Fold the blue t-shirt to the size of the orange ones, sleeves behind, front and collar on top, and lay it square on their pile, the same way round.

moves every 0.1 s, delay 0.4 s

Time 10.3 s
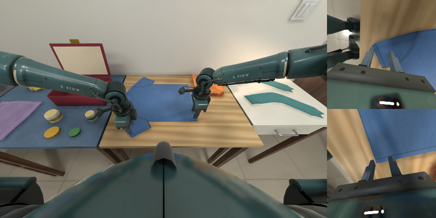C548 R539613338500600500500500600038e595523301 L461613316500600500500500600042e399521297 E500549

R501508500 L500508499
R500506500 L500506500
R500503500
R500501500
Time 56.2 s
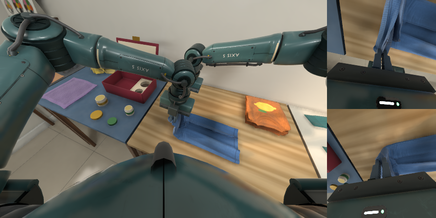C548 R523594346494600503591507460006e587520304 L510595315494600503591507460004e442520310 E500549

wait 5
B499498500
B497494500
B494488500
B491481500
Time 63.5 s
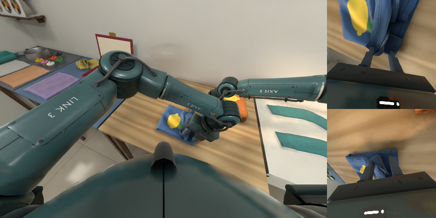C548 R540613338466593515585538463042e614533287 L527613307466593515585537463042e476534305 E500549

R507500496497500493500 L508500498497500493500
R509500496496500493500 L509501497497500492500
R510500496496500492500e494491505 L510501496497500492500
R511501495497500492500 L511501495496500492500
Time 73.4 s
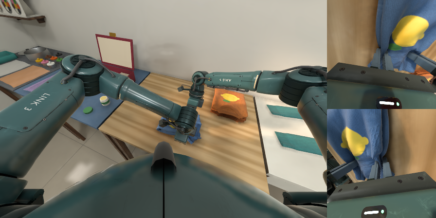C548 R532619336485593466537537585009e590543305 L523620313512596526538471588008e449539312 E500549

R500492499 L500493501
R500488500 L500488500
R500484500 L500484500
R500483500 L500482500
R500483500 L500482500
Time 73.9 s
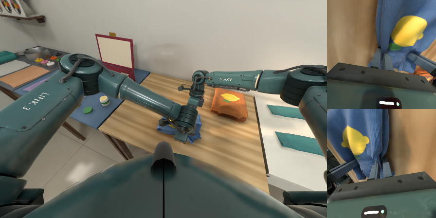C548 R532617336485593466537537585009e591541304 L523619313512596526538471588007e449538312 E500549

R500483500 L500483500
R500484500 L500483500
R499486500 L500486500
R499489500 L500489500
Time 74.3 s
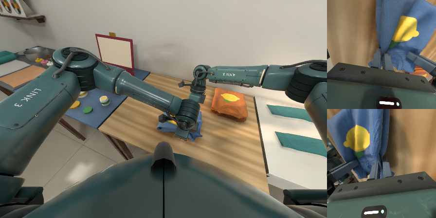C548 R532610336485593466537537585009e592538304 L523611313512596526538471588007e447534312 E500549

R500493500 L500493500
R500496500 L500496500
R500498500 L500498500
hold
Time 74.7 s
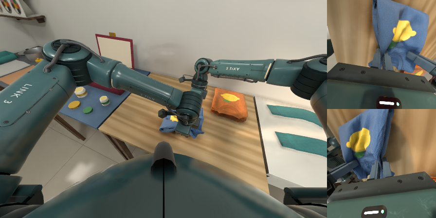C548 R532604336485593466537537585009e593535303 L523605313512596526538471588007e447530312 E500549

hold
hold
hold
hold
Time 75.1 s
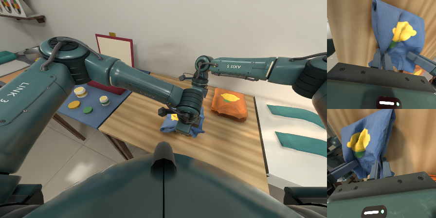C548 R532603336485593466537537585009e593535303 L523604313512596526538471588007e446530312 E500549

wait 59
R500499500500501500500 L500499501500501501500
R501498501500502501500 L499498501500502501500
R502496501500504501500 L498496502500504501500
R502494501500506501500 L497494504501505501500e498492499
R501492502501507502500 L497492505501507502500
R502491502501508503500e510494494 L496492505501508502500
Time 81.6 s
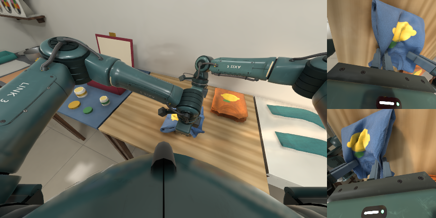C548 R532603336484593466538537585009e594535303 L523604313511596526540472587007e446529312 E500549

R503491502501509503500e511494493 L496491506501509502500
R502491502501509502500e510495493 L496491506502509502500
R502491502501509502500e510497493 L496491506502509502500
R502490502502509502500e510495493 L495490506502509503500
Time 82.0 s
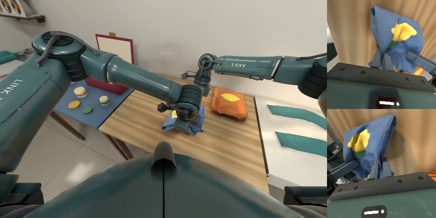C548 R533600337479593469544537582009e597533301 L522601315511596526548472583007e445526311 E500549

R502491502502509502500 L496491506501509503500
R502491502502509502500 L496492506501508502500
R502491502501509502500 L496491507502508502500
R502491501501509502500 L497491506502509502500
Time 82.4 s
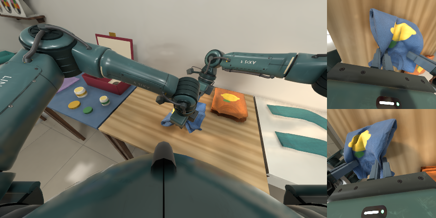C548 R534596337472592474553538576009e601531298 L520597317512596527559471575007e442523311 E500549

R502492501502508502500 L497492506502508502500
R501494501502507502500 L498494505502506501500
R501496501501505501500 L498495503501504501500
R501497501500503500500 L499497502
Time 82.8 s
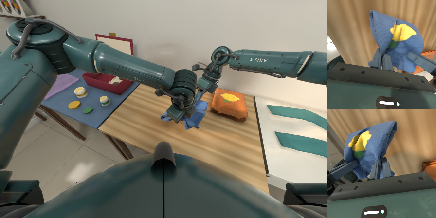C548 R535592338466592481563538568009e606530295 L518593321512595528571472565007e439521310 E500549

L499499501500501500500
R500500500 L500500500
L500500500
hold
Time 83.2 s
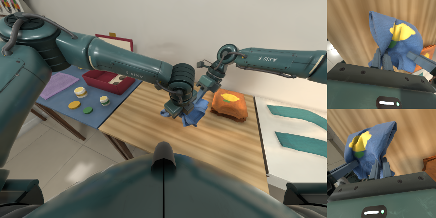C548 R535590339463592485567537564009e608529293 L517591322512595528575472560007e438520310 E500549

hold
B500500499
B501499492
B502496478
B503493463
B505491450
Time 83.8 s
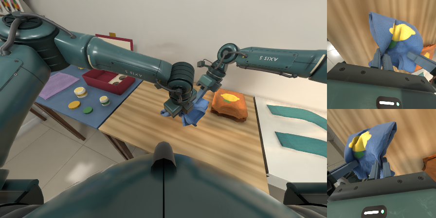C548 R535590339463592485567537564009e608529293 L517591322513595528576472559007e438520310 E500549

B506489439
B506487433
B505487430
B505487431
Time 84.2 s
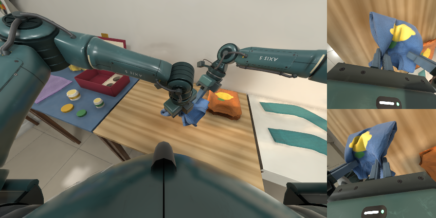C548 R535590339463592485567537564009e610529291 L517591322513595528576472559007e440520312 E500549

B505488436
B505490445
B504492456
B503495470
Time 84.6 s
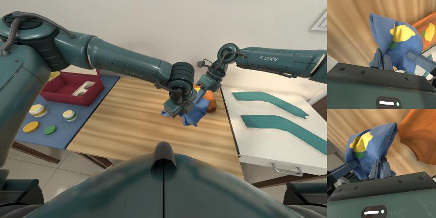C548 R535590339463592485567537564008e610529290 L517591322513595528576472559007e441520312 E500549

B501497485
hold
hold
hold
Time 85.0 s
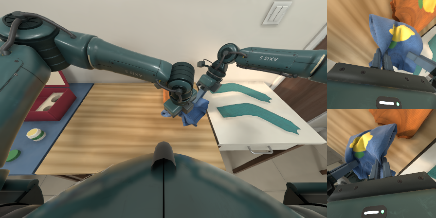C548 R535590339463592485567538564008e607529293 L517591322513595528576472559007e438520310 E500549

hold
hold
hold
hold
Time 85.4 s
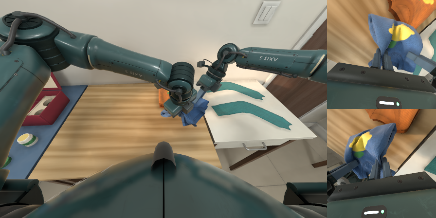C548 R535590339463592485567537564008e608529293 L517591322513595528576472559007e438520310 E500549

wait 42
R500500501500501500500 L499500501500501500500
R500499502500502500500 L498499503501502500500
R499499504501504500500 L497498506501504501500
R498498506501505501500 L496498510501505501500
R498497508501507501500 L495498513501506501500
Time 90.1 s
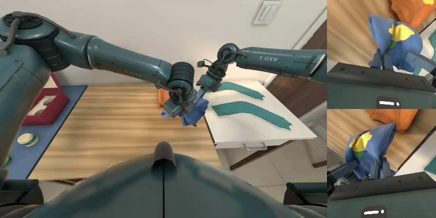C548 R535590339463592486568537564008e608529293 L517591323513595528576472559007e437520310 E500549

R497497511501508501500 L493497516501507501500
R497497513502509501500 L492496519502509501500
R496497515502510501500 L491497522502510501500
R496497516503511501500 L491498523502510501500
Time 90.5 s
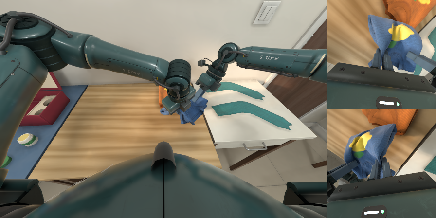C548 R535589342461592490572537558008e608529293 L515590327514595529581472552007e435520310 E500549

R495497517503511501500 L491497524503510501500
R495498517502510501500 L492497524503509501500
R496498517502509501500 L492498525502509501500
R496499517502509501500 L493499524502509501500
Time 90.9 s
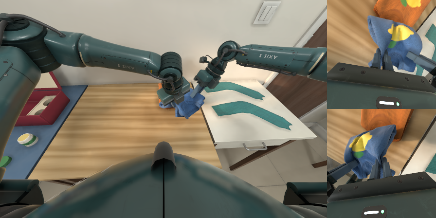C548 R533588348459591499580536548008e607528293 L511588337517594529588472539007e430521309 E500549

R495499518502508501500 L493499524503508501500
R496500518502507501500 L493500523502507500500
R496500518502507501500 L493500523502506500500
R496501518502507500500 L494501524502506500500
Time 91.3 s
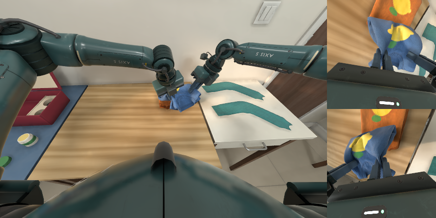C548 R531587356458590507585537538008e604528295 L508588347519593530593473525007e427523309 E500549

R496501518502507500500 L495501523502506501500
R496502518502506501500 L495502523502506501500
R496503518502506501500 L495502523502506500500
R496503519502506500500 L495503523502505500500
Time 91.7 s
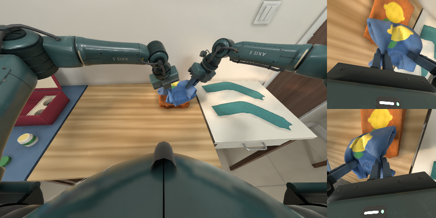C548 R529587363458590513588536532008e601528298 L505588357522593530595472517007e426525309 E500549

R496503519502505500500 L495503523502505500500
R496504518502505500500e487499507 L495504522502505500500
R497505518502504500500 L496505521502504500500
R497504516501504500500 L497505518502503500500
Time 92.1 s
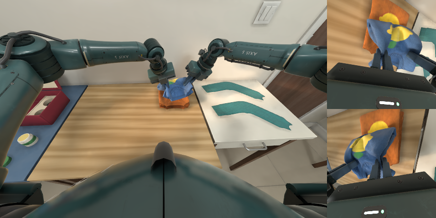C548 R527588371459589520590536525008e596529301 L503589367523592531596473508007e427528310 E500549

R498504513 L497504516501502500500
R498503511501502500500 L498502513501502500500
R499502508 L499502509
R499501505 L499502506
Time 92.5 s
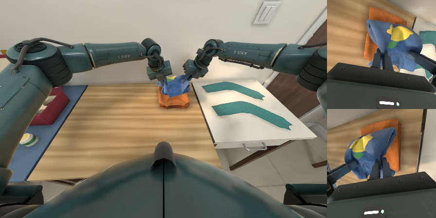C548 R526590379460589524591536520008e590530304 L501591376525591531596473501007e430532311 E500549

R499501504500501500500 L499501504
hold
hold
hold
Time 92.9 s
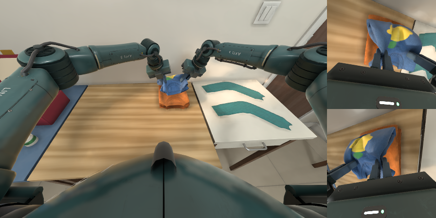C548 R525591383460588525592535519008e587531306 L500592380526591532596473499007e432534311 E500549

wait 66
L500500501500501500500
R501501501 L500501501
R501502502500501501500 L501502502
R501503503 L501503503500501500500
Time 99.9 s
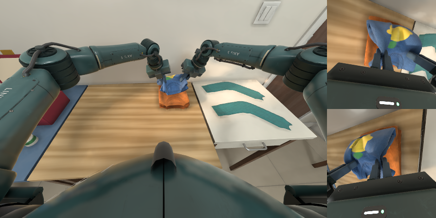C548 R525591383461588525592535519008e587532306 L500592381526591532596473499007e433534311 E500549

R501504503500502500500 L501504504
R500505503499502500500 L501505505500501500500
R501506503499502500500 L501506504500502500500
R501506503 L501506503499502500500
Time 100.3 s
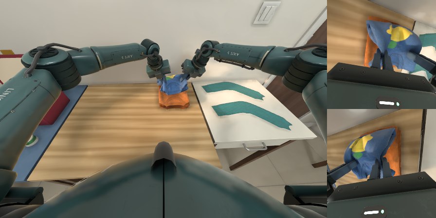C548 R525593384460588526592536518008e586532306 L500593382526591531596473498007e434535312 E500549

R501506501499501500500 L500506502
R500506499498501500500 L500506500498500500500
R500506497498501500500 L500507497498500500500
R500506496497500500500 L501506496498500500500
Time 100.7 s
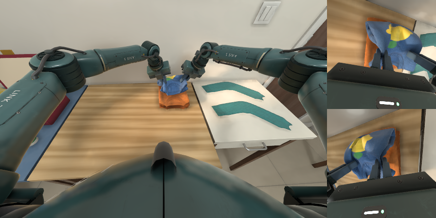C548 R525595385461588526592536516008e585534307 L501596383527592530596473496007e436537312 E500549

R501506495497500500500 L500506495497500500500
R500506494496500500500 L500506494496500500500
R500506493496500500500 L500506493496500500500
R500506493496500500500 L500505493496500500500
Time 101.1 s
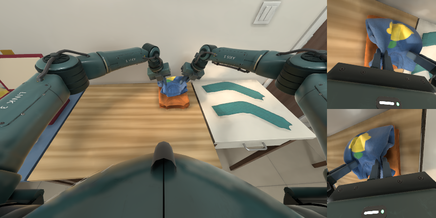C548 R526598384461589522592536514008e584535307 L501599382527593527596473497007e437538312 E500549

R501506494496501499500 L500506493496500499500
R500506494496501499500 L500506494496500499500
R500505494495500500500 L500506494496500500500
R500505494494500500500 L501505494495500500500
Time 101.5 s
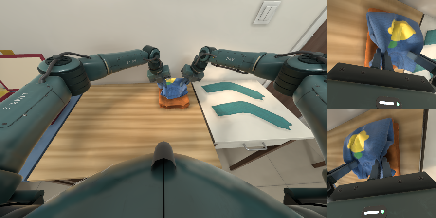C548 R526600381461590518592537513008e584536307 L501601380527594522596473499007e437540312 E500549

R500505495494501500500 L501505494495501500500
R500506494495500500500 L500505494495501500500
R500506495495500500500 L501506495495500500500
R500507496495501500500 L501507496495500500500
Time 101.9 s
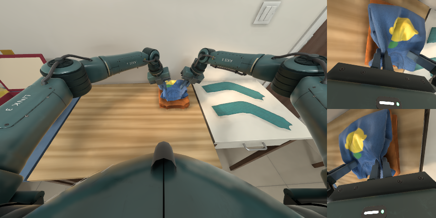C548 R526603378462592510592537510008e583537308 L501604377528595515596472501007e438541312 E500549

R500507496496501500500 L500507496496500499500
R500507497496500500500 L500507497496500499500
R501506498496500500500 L500506498496500500500
R500507498497500500500 L500506498497500500500
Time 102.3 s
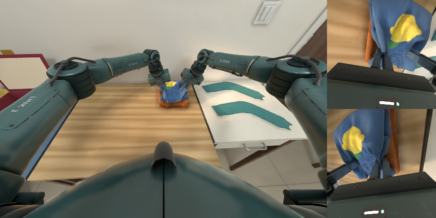C548 R526605377462592505592538507008e580539308 L501606375528596508596472503007e440543312 E500549

R500506498498500500500 L500506498498500500500
R500505499498501499500 L500506499
R500504500 L501504500499500500500
R500504500499500500500
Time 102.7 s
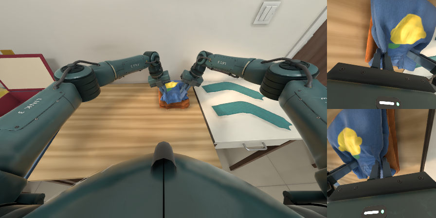C548 R526608376462593499592538505008e578541309 L501609374528596503596471504007e442545312 E500549

hold
hold
hold
hold
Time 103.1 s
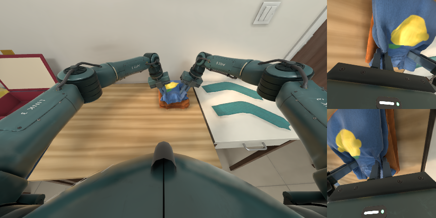C548 R526609376462593498592538505008e577542309 L501610374528596502596471505007e443546312 E500549

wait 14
R502502500500501497510 L499501500500500501506
R503500501500500495512 L498500500499500503512
R503499501500500492500 L497500501499500506500
R503499501501500489507 L497499500500500508506
R505500500501500489500 L496499500500500507500
R504500500500500492508 L495500500500500506507
